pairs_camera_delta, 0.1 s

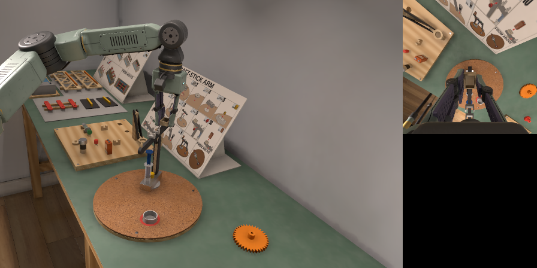R -105 -44 926, -13 89 44, 95 23 -19, 23. Base. Camera 560, 13 -89 -44

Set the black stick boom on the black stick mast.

position x=-2 y=+12 z=+6 rotation rx=-0.1 ry=+0.0 rz=+0.0 grip=-9 | base forward=+0 left=+0 turn_left=+0.0
